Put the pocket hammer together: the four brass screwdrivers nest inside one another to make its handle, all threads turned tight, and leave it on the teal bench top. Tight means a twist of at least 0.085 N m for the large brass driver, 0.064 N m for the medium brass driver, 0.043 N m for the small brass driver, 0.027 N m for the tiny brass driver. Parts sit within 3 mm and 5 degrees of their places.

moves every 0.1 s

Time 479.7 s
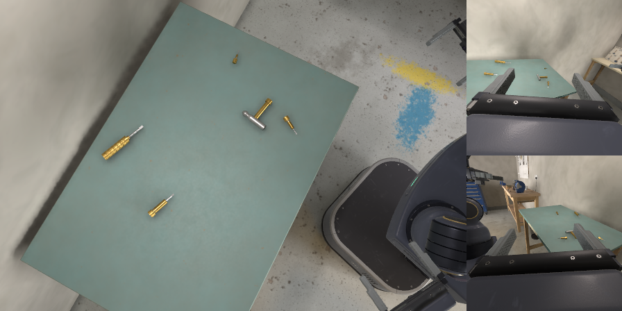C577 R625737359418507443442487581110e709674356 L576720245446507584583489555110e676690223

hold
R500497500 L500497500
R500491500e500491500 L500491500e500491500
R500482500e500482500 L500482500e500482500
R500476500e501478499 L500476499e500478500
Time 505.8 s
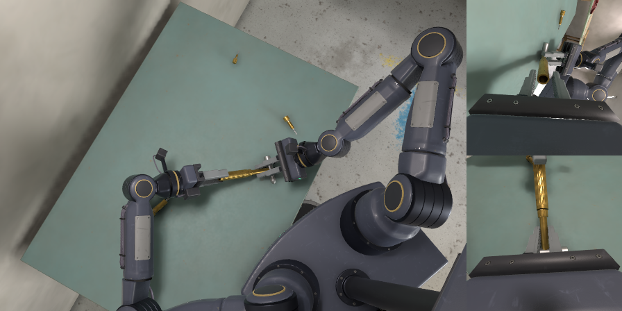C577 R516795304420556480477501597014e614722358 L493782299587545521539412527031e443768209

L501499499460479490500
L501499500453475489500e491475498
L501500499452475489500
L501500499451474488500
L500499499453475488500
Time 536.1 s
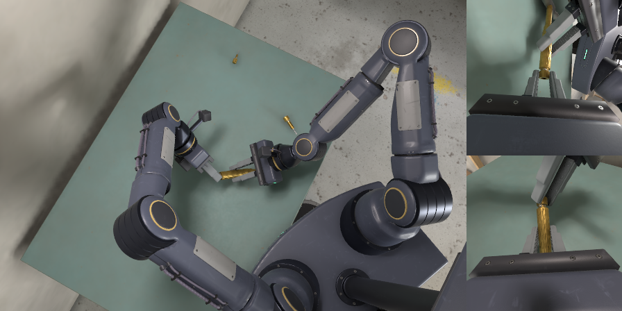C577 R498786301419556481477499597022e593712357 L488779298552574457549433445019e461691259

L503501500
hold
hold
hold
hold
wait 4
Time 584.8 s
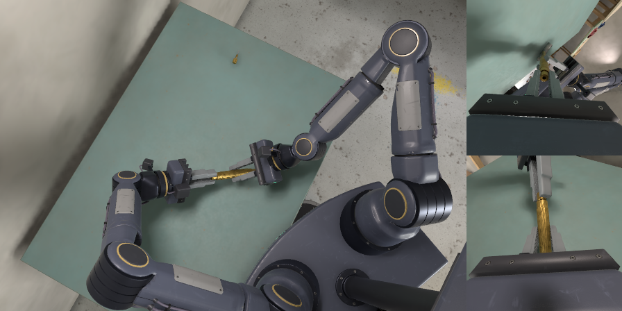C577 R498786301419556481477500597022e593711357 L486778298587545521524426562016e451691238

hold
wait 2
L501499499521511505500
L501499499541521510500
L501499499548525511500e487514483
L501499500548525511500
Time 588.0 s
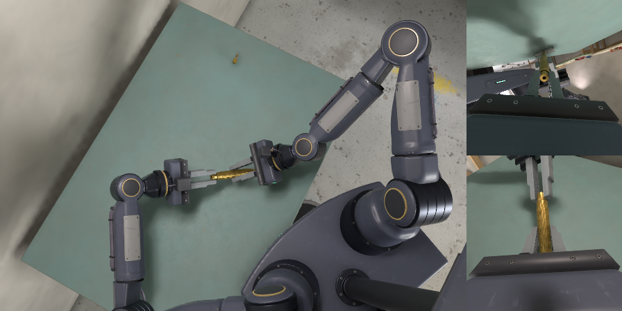C577 R498786301419556481477499597022e593711357 L487778298587546520503455589015e441761208

L501499500549525512500
L501499500549525512500
L501499500546524511510e510522507
L501499500529515506509
hold
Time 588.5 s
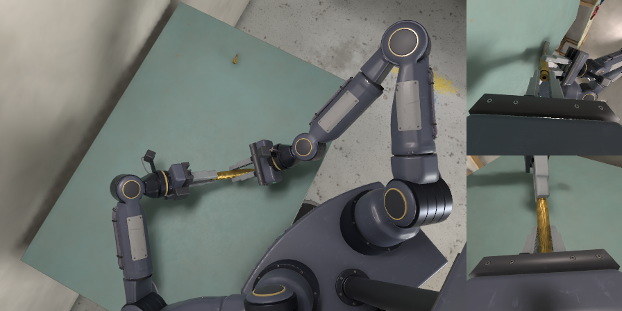C577 R498786301419556481477500597022e593711357 L487779298587546521537414534015e446773211

hold
hold
L501499499500500500500
hold
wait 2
L501499499480490496500
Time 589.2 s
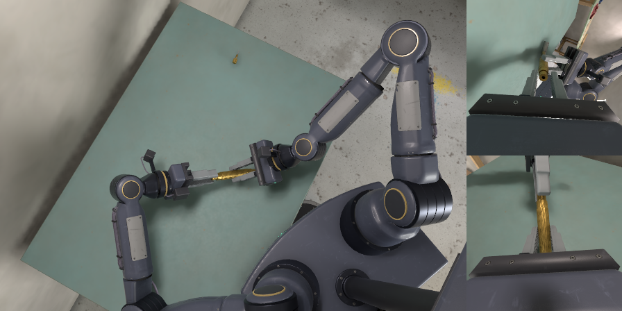C577 R498786300420556481477500597022e593711357 L487778298587545521536414536024e446773211

L501499499460479491500e491482495
L501500500453475489500
L501500500452475488500
L501499500451475488500e491475497
L501499499452475489500
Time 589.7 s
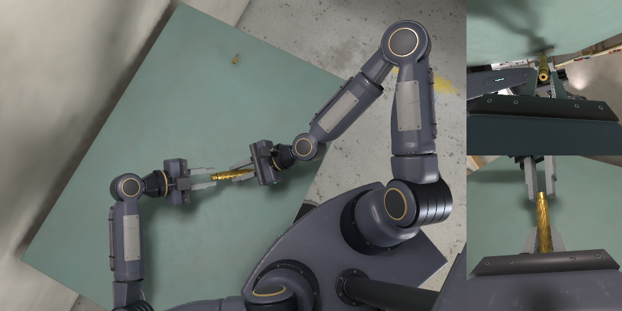C577 R498786301420556481477500597022e593711357 L487778298587545520495467594024e440761208

L501499499453475489500
L501499499452475489500e493474499
L501499500452475489500
L501499500452475488500
L501499499451475488500
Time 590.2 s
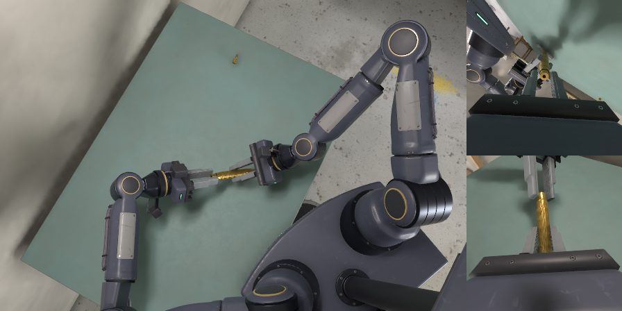C577 R498786301420556481477500597022e593711357 L487778298587545520454561564024e437746208

L501500499452475488500e497472503
L501500500451475489500
L501499500452475489500
L501499500452475489500
L501499499452475489500e501474509
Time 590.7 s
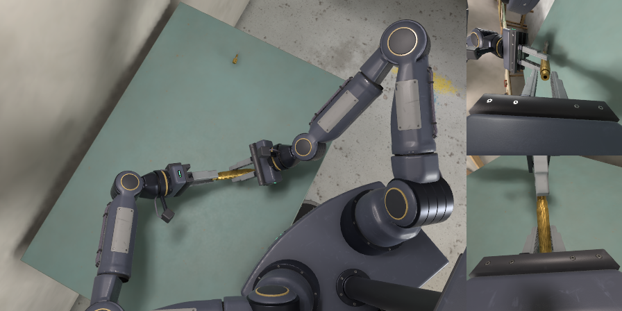C577 R498786300420556481477499597022e593711358 L487778298587545520459589478024e436728211

L501499499453475489500
L501499499452475488500
L501499500453475488500
L501500500452475489500
L501499499451475489500e506477514
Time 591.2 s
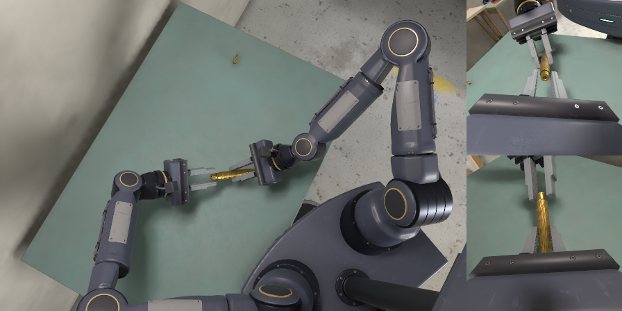C577 R498786301420556481477499597022e593711357 L487778298587545521504536407024e438713217

L501499499453476489500
L501500499452475488500
L501499500452475489500
L501499500452475489500
L501499499453475489500
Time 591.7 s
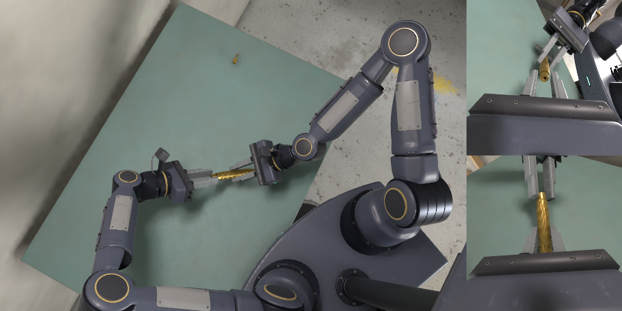C577 R498786301420556481477499597022e593711357 L487778298587545521547441434024e442701226

L501500499453475489500e509486515
L501499499452475489500
L501499499451475488500
L501499500453475489500
L501500500453475489500e509491515
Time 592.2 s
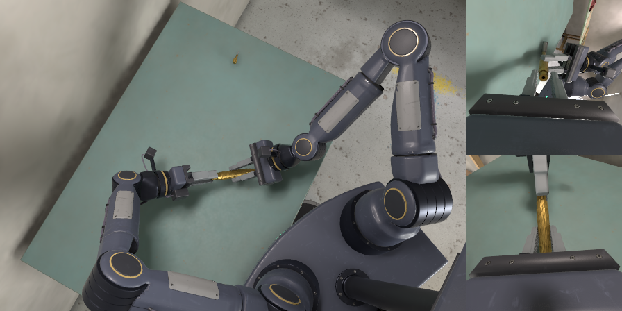C577 R498786301420556481477499597022e593711357 L486778298586546521539412528024e448693234

L502500499456477489500
L501499499472486493500
L501499500490495498500
hold
L501500499500500500493
hold
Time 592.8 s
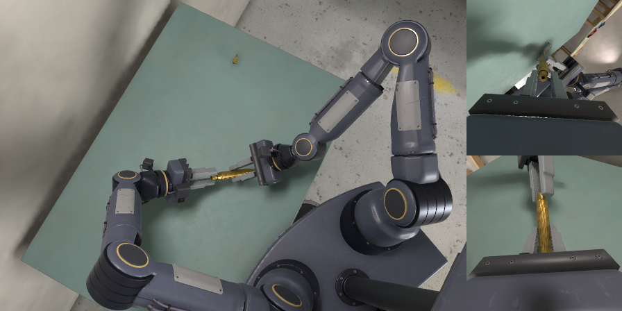C577 R498786301420556481477499597022e593711357 L487778298587545521524425562024e451691238

L500499499500500500493
L500499499501500500493
hold
L501499500500500500493
hold
